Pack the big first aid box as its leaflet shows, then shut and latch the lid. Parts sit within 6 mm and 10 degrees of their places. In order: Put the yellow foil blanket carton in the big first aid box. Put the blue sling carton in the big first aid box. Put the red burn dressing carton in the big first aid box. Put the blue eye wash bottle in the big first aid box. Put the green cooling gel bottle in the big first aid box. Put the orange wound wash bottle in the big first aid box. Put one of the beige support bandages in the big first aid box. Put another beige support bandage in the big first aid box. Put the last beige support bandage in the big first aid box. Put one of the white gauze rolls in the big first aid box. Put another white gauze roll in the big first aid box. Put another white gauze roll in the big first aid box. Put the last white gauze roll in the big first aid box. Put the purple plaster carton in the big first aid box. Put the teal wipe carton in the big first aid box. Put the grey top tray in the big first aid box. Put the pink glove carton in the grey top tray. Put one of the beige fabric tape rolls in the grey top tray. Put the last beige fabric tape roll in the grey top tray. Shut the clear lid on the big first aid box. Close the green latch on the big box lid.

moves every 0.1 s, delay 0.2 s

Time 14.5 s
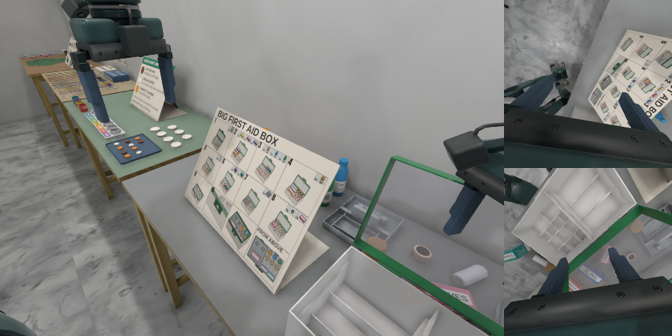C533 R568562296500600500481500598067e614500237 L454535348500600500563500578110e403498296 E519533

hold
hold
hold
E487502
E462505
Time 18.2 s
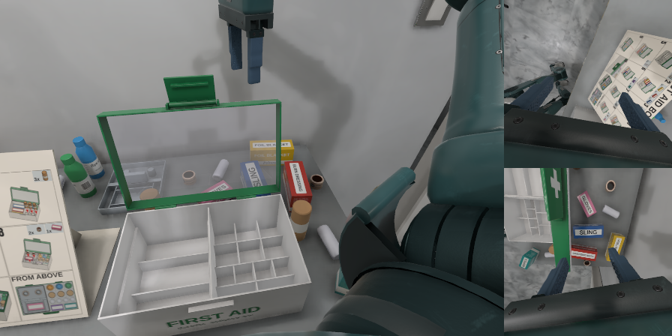C541 R498544364500600500459500591067e564501331 L372531254500600500468500595110e390494184 E461541

R515551531501510500500e505531512
R516551530501510499500e503527509
R515551530501509500500e501527508
R515550531500509500500
R516548531500509500500
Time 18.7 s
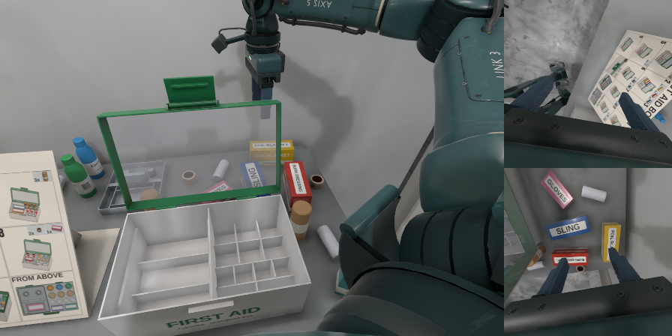C541 R506571380500600500479500598067e567517337 L372532254500600500468500595110e390494183 E461541

R515545531501508500500
R513536526501507500500
R510526521501505500500
R505513512
hold
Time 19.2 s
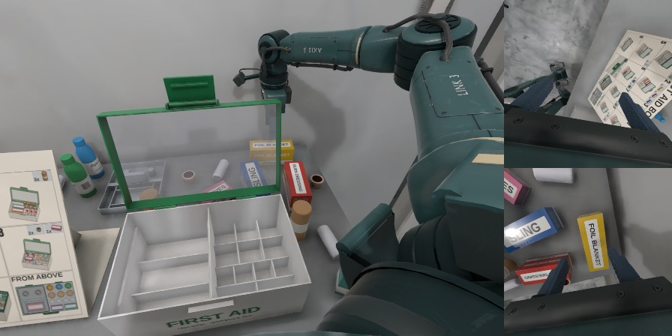C541 R514595396500600499494501600067e563527341 L372531254500600500468500595110e390494183 E461541

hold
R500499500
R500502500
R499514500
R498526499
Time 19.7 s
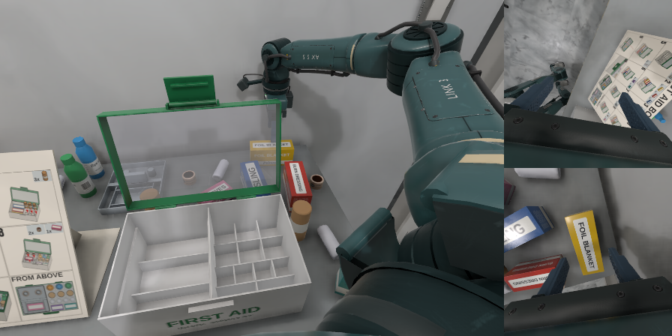C541 R515598399500600500496500600067e562529342 L372531254500600500468500595110e390494184 E461541

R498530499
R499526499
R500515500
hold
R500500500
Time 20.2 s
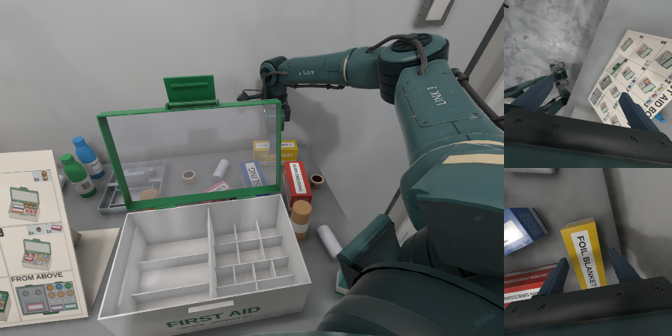C541 R514609398500600500496500600067e560533343 L372531254500600500468500595110e390494184 E461541

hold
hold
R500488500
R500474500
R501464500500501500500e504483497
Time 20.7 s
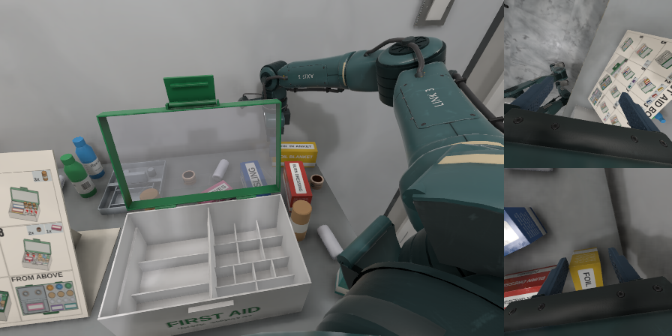C541 R514610398500600500496500600067e560534343 L372531254500600500468500595110e390494184 E461541

R506465499e508486496
R523478497500503500500e522493492
R539494495500505500500
R540505495499504500500
R530508496499502500500e523511491
